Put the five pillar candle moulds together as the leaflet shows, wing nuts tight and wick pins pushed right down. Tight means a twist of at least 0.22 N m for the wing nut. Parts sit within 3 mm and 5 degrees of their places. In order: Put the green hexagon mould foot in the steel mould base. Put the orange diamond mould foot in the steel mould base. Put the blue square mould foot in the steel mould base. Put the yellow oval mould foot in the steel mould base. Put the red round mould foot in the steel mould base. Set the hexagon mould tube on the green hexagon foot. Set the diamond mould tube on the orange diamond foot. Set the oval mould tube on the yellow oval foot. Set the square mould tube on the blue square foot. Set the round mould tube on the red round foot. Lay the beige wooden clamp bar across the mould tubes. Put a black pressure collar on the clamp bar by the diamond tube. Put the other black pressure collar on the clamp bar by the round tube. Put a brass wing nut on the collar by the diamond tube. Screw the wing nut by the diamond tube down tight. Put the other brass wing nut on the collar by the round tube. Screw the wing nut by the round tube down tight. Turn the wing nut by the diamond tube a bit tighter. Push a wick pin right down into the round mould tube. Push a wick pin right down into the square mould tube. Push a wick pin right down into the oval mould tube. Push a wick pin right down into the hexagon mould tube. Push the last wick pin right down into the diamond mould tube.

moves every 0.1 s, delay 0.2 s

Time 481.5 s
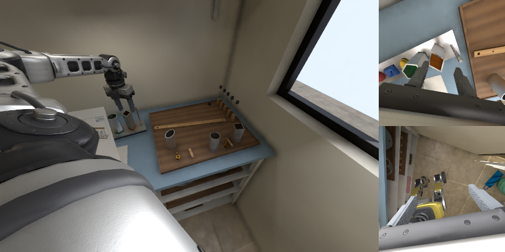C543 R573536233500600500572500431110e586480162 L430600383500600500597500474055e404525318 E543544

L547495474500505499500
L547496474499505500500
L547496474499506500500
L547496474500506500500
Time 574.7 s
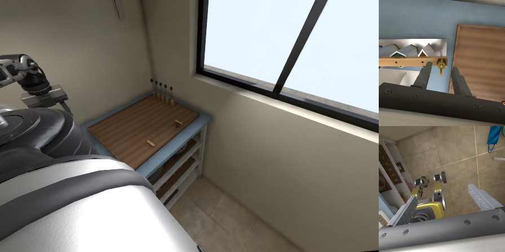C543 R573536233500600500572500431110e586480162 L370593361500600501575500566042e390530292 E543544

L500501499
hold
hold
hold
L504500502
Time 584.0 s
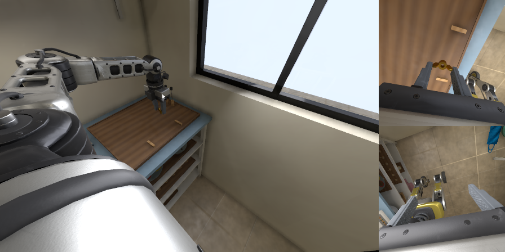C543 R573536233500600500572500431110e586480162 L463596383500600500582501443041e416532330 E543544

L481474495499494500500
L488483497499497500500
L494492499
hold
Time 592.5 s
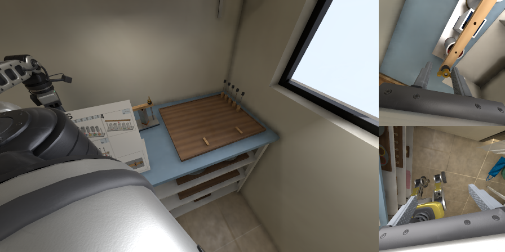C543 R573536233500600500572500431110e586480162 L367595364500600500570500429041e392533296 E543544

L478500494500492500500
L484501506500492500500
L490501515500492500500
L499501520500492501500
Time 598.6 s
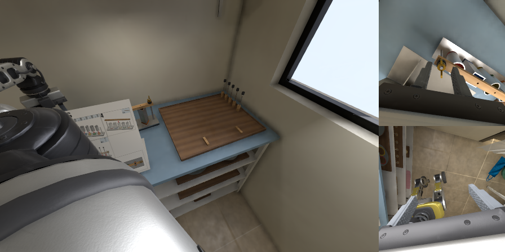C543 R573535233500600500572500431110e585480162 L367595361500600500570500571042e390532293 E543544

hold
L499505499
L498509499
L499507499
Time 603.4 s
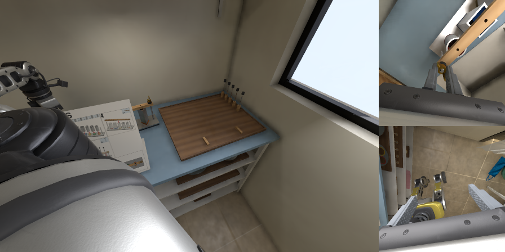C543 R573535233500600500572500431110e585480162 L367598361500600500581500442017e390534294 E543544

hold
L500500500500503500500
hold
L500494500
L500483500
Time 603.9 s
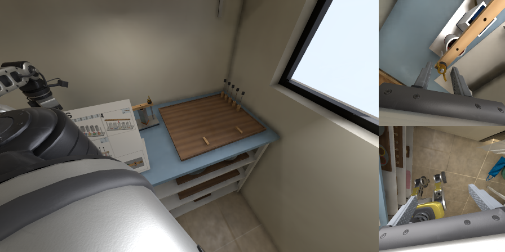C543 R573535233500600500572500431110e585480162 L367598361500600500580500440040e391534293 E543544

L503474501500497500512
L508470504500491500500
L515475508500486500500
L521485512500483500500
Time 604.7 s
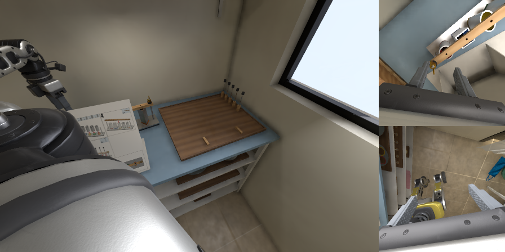C543 R573535233500600500572500431110e585480162 L377584366500600500594500465052e391528296 E543544

L523500512500482500500
L522500512500482500500e503504509
L521500512500482500500
L521501511500482499500
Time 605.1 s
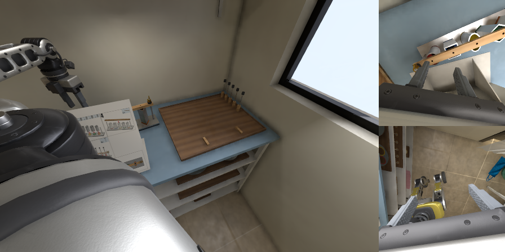C543 R573535233500600500572500431110e585479162 L388584371500600500600500492052e393529300 E543544

L521501510500482500500
L521500511500482500500
L521500511500482500500
L520500511500482500500
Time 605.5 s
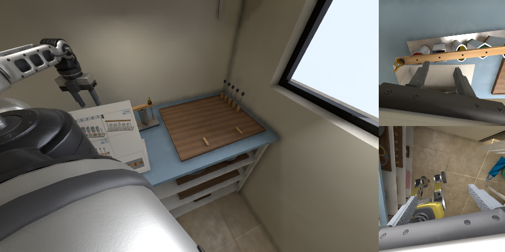C543 R573537233500600500572500431110e586480162 L397585376500600500598500519052e395530305 E543544

L520500511500482500500
L520500510500482500500
L520501510500482500500
L520501511500482500500
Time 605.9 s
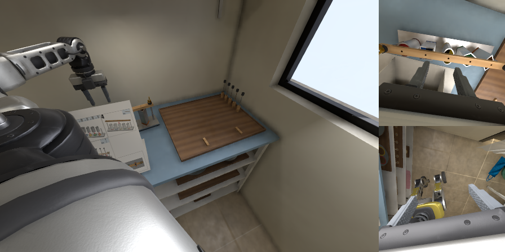C543 R573536233500600500572500431110e586480162 L406585381500600500589500545052e398530310 E543544

L520500511501481500500
L520500511501481500500
L520500511500482500500
L520500511500482500500
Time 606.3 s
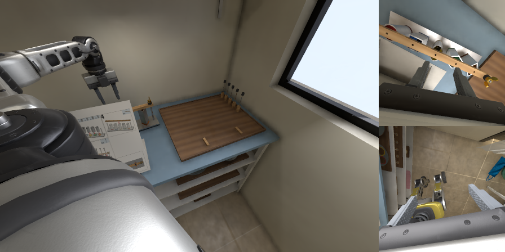C543 R573536233500600500572500431110e586480162 L415586385500600500573500568052e401530315 E543544

L521500511500482500500
L521500511500482500500
L522500511500482500500
L523500511500482500500
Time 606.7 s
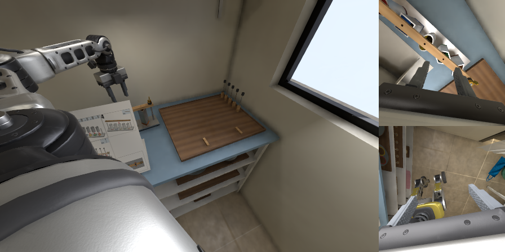C543 R573536233500600500572500431110e586480162 L424586390500600500551500586052e406530321 E543544

L523500512500482500500
L523501512500482500500
L524501513500482500500
L525500514500482500500
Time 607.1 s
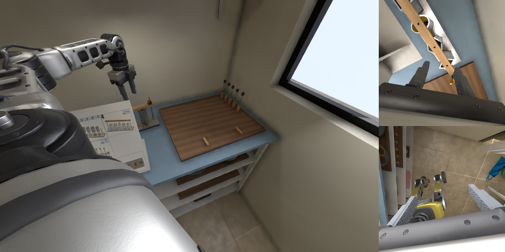C543 R573536233500600500572500431110e586480162 L434586395500600500526500597052e413531327 E543544

L526501514500483500500
L525503513501484500500
L519507510501487500500
L510512505500493500500
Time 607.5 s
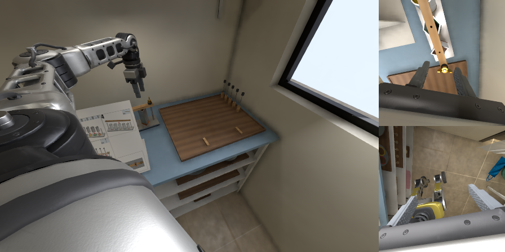C543 R573536233500600500572500431110e586480162 L445586401500600500500500600052e422532334 E543544

L503512501
hold
hold
hold
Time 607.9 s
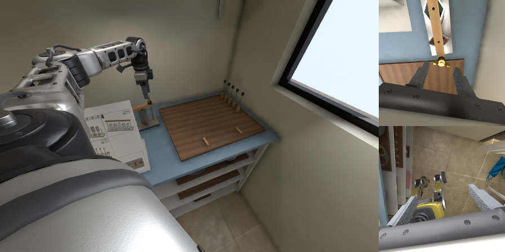C543 R573536233500600500572500431110e586480162 L449591403500600500490500600052e424533335 E543544

hold
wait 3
L500510500
L501520500
L501522500e502502502
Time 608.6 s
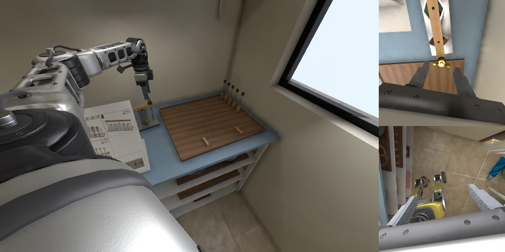C543 R573536233500600500572500431110e586480162 L449592403500600500490500600052e424534335 E543544

L500517500e501500500
L500508500
hold
hold
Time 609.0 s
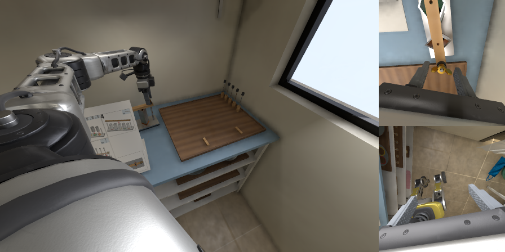C543 R573536233500600500572500431110e586480162 L449599403500600500490500600052e425534336 E543544

L499500500500499500478
hold
L500500500
hold
hold
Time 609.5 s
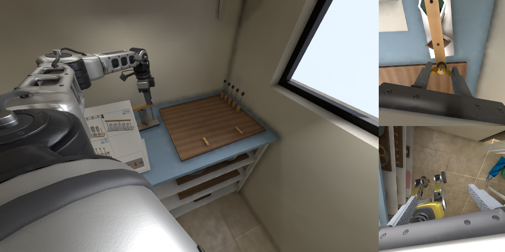C543 R573536233500600500572500431110e586480162 L449599403500600500490500599041e425534336 E543544

hold
L500500500500518500500
L500500500500535500500
L500500500500541500500
L500500500500541500500
L500500499500542500500
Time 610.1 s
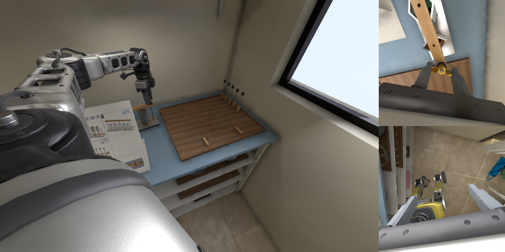C543 R573536233500600500572500431110e586480162 L449599403500600500523500597041e425534335 E543544

L500500499500542500500
L500500499500542500500
L500500499500542500500
L500500499500542500500
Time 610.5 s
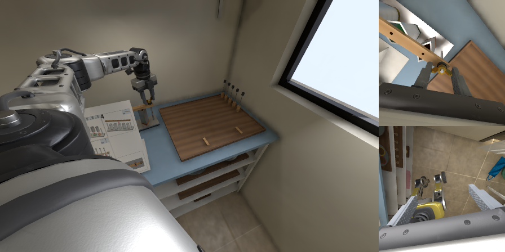C543 R573536233500600500572500431110e586480162 L449599403500600500575500566041e425535335 E543544

L500500499499542500500
L500500499499541500500
L499500499500541500500
L499500499500542500500
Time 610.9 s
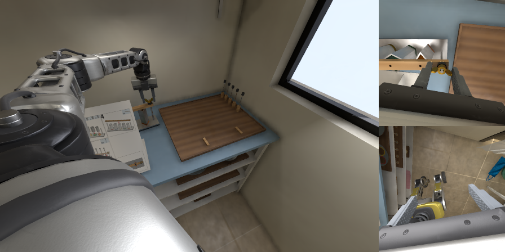C543 R573536233500600500572500431110e586480162 L449599403500600500600500509041e425535335 E543544

L499500499500542500500
L499500499500542500500e499498500
L499500499500542500500
L499500499500542500500
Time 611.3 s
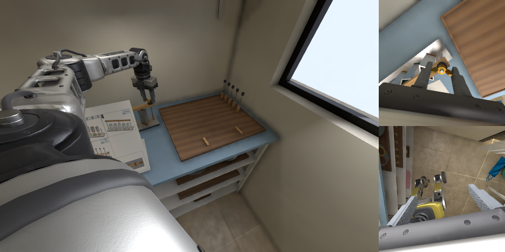C543 R573536233500600500572500431110e586480162 L449599403500600500586500450041e425535335 E543544

L499500500500541500500
L500500500500535500500
L501500500500528500500
L501500500500525500500
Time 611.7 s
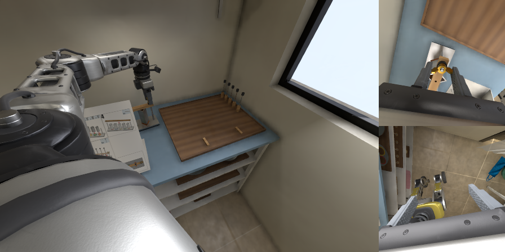C543 R573536233500600500572500431110e586480162 L449599403500600500542500409040e425535335 E543544

L502500499499524500500
L503500498499522500500
L502500499500513500500
L500500500
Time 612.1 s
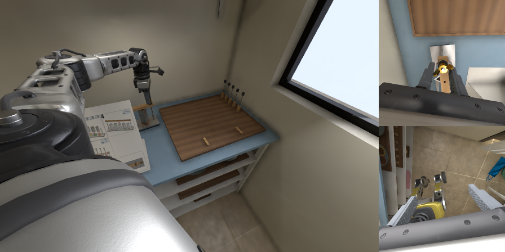C543 R573536233500600500572500431110e586480162 L449599403500600500506500400031e425535335 E543544

hold
L500500500500501500500
L500500500500509500500
L500500500500518500500
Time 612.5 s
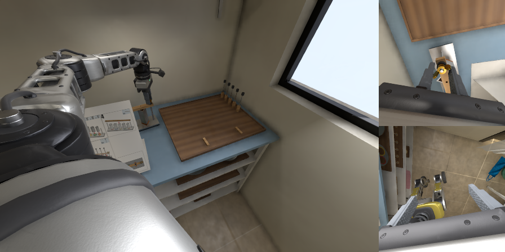C543 R573536233500600500572500431110e586480162 L449599403500600500498500400030e425535335 E543544

L500500500500523500500
L500500500500524500500
L500500500500524500500
L500500500500524500500
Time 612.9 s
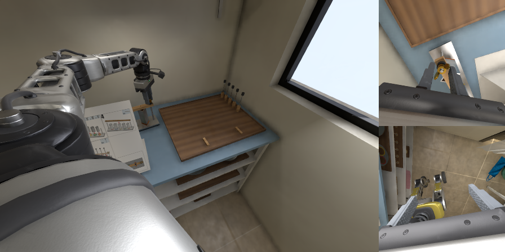C543 R573536233500600500572500431110e586480162 L449599403500600500471500404030e425535335 E543544

L500500500500525500500
L500500500500525500500
L500500500500524500500
L500500500500524500500
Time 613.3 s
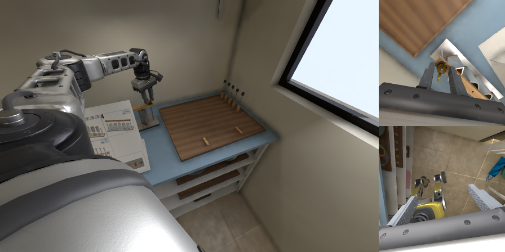C543 R573536233500600500572500431110e586480162 L449599403500600500438500422030e424535335 E543544

L500500500500524500500
L500500500500524500500
L500500500500524500500
L500500500500525500500
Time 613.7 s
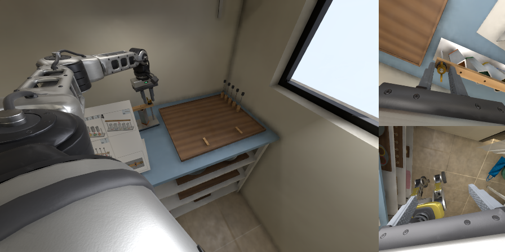C543 R573536233500600500572500431110e586480162 L449599403500600501414500449030e424535335 E543544

L500500500500525500500
L500500500500524500500
L500500500500524500500
L500500500500524500500
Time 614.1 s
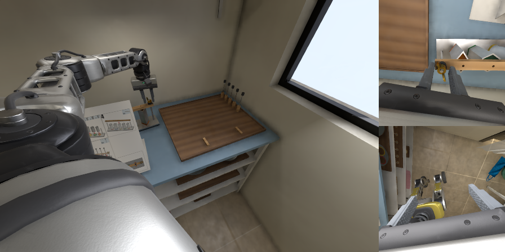C543 R573536233500600500572500431110e586480162 L449599403500600501401500484030e424536335 E543544

L500500500500516500500
L500500500500506500497
L500500500500501500509
hold
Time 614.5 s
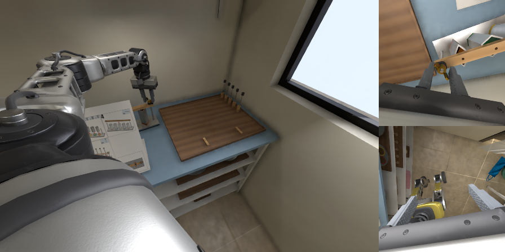C543 R573536233500600500572500431110e586480162 L449599403501600501401501512031e424536335 E543544

hold
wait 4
L500500499500501500521
hold
L500500500
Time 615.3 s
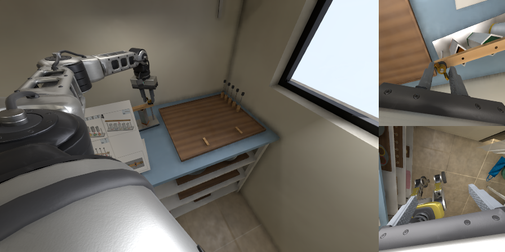C543 R573536233500600500572500431110e586480162 L449599403501600500401501512052e424536335 E543544

hold
L500500500500494500500
L500500500500480500500
L500500500500468500500
L500500500500463500500
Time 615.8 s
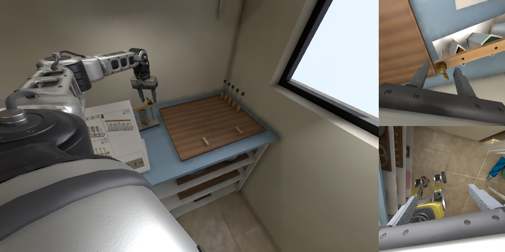C543 R573536233500600500572500431110e586480162 L449599403501600501400501505052e424536335 E543544

L500500500500463500500
L500500500500464500500
L500500500500469500500
L500500500500483500500
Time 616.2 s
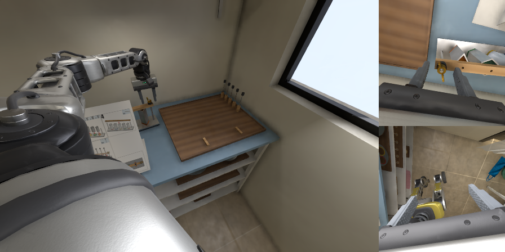C543 R573536233500600500572500431110e586480162 L449599403500600501412500452052e424536335 E543544

L500500500500495500460
L500500500500500500460
L500500500500501500463
hold
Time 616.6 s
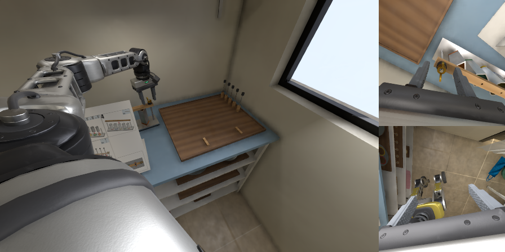C543 R573536233500600500572500431110e586480162 L449599403500600501425500434029e424536335 E543544

hold
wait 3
L500500500500509500500e500495501
L500500500500519500500
L499500500500522500500
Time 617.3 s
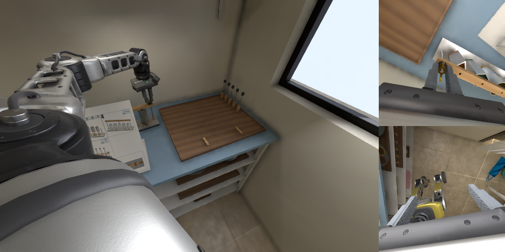C543 R573536233500600500572500431110e586480162 L449599403500600501423500436017e424535335 E543544

L500500500500522500500
L500500500500522500500
L500500499500522500500
L500500499500523500500
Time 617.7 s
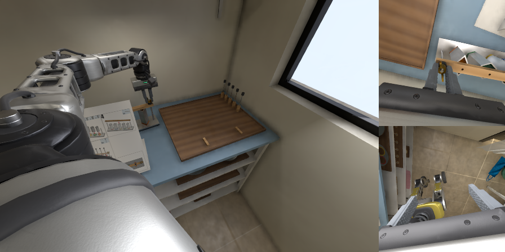C543 R573536233500600500572500431110e586480162 L449599403500600501407501464016e424535335 E543544

L500500499500523500500
L499500500500523500500
L500500500500521500500
L500500500500513500500
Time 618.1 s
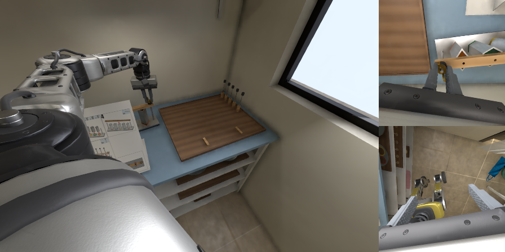C543 R573536233500600500572500431110e586480162 L449599403501600501400501496016e424535335 E543544

hold
L500500500500502500500
hold
L500500500500501500535
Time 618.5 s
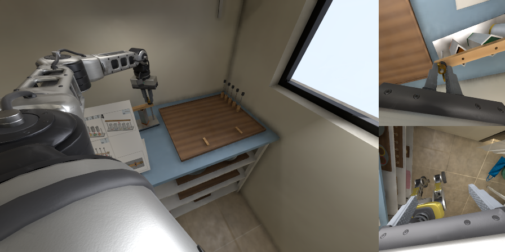C543 R573536233500600500572500431110e586480162 L449599403501600501401501511017e424535335 E543544

hold
hold
hold
L500500500500497500500
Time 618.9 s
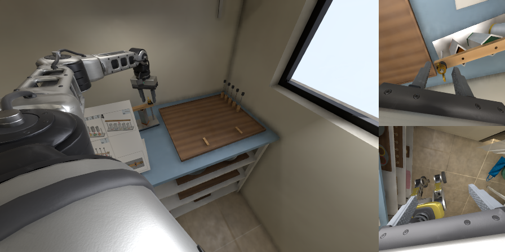C543 R573536233500600500572500431110e586480162 L449599403501600501401500512051e424535335 E543544

L499500500500480500500
L499500500500461500500
L500500500500453500500
L500500500500452500500
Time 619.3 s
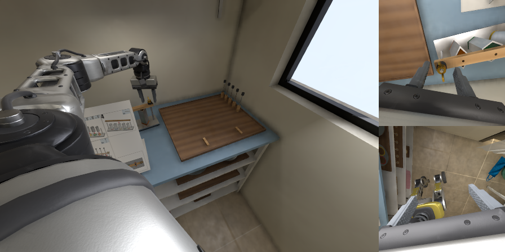C543 R573536233500600500572500431110e586480162 L449599403500600501402500482052e424535335 E543544

L501500500500451500500
L500500500500451500500
L500500500500452500500
L500500500500451500500
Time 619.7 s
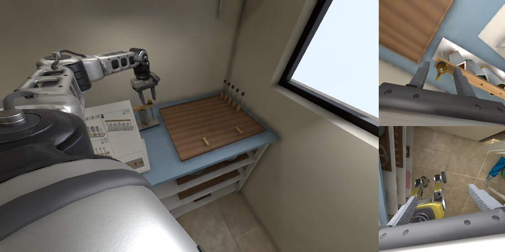C543 R573536233500600500572500431110e586480162 L449599403500600501439500421052e424535335 E543544

L500500500500451500500
L500500500500451500500
L500500500500451500500
L500500500500451500500
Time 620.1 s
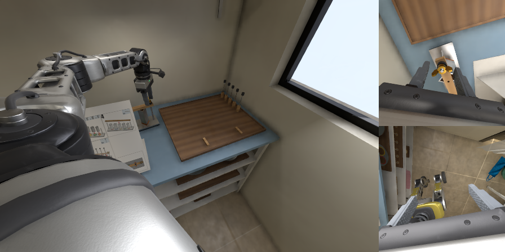C543 R573536233500600500572500431110e586480162 L449599403499600500508500400052e425536335 E543544

L500500500500452500500e500497500
L500500500500452500500
L500499500500451500500
L500500499500454500500
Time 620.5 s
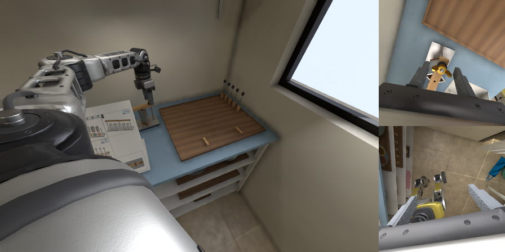C543 R573536233500600500572500431110e586480162 L449599403500600500573500432052e425535336 E543544

L500501500500472500500
L500500500500490500460
L500500500500498500460
L500500500501500500464
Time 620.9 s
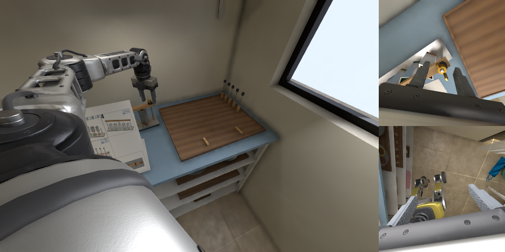C543 R573536233500600500572500431110e586480162 L449599403500600499595500469044e425535336 E543544

hold
L499500500500502500500
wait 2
L499500500500513500500
L499500500500523500500
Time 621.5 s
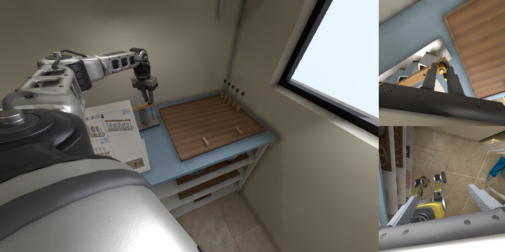C543 R573536233500600500572500431110e586480162 L449599403500600500596500471022e425535335 E543544

L500500500500529501500
L500500500500499500500
hold
hold
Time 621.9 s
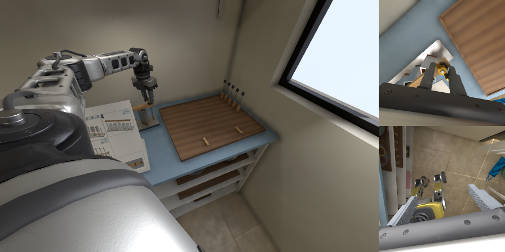C543 R573536233500600500572500431110e586480162 L449599403500600501588501453030e425535335 E543544

hold
hold
L500499499500500500500
hold
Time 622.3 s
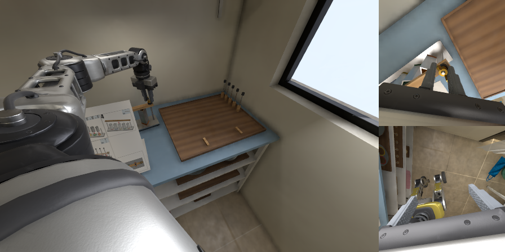C543 R573536233500600500572500431110e586480162 L449599404501600501593500464024e425535335 E543544

hold
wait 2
L500500500500500500500
hold
hold
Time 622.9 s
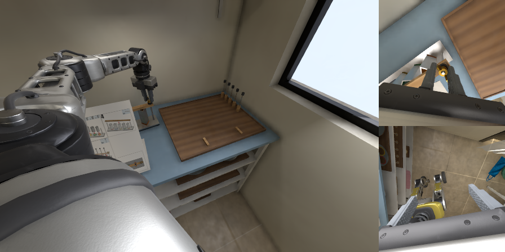C543 R573536233500600500572500431110e586480162 L449599404501600501594499465024e425536336 E543544

hold
L500500500500501500516
hold
hold
hold
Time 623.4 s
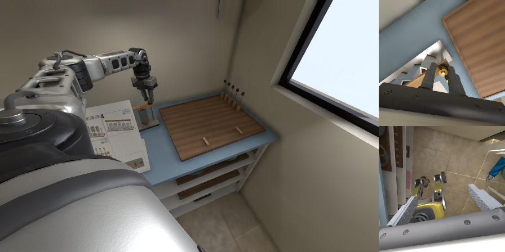C543 R573536233500600500572500431110e586480162 L449599404501600501594499465040e425536336 E543544

L500497499500502501500
L501489497499504501500
L501481496499502500500
L501476496500497500500
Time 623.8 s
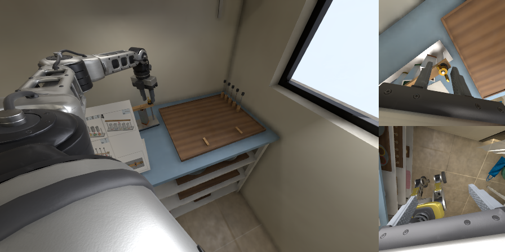C543 R573536233500600500572500431110e586480162 L449597403500600500592500462040e425535335 E543544

L500478494500493500494
L500486489500489500500
L499494486500488500500
L499500487500492500500
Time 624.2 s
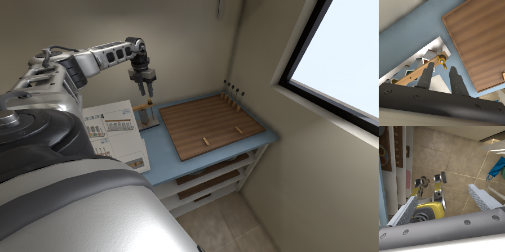C543 R573536233500600500572500431110e586480162 L449589400500600501596500471034e421533333 E543544

L500503490499496500500
L500503495
hold
hold
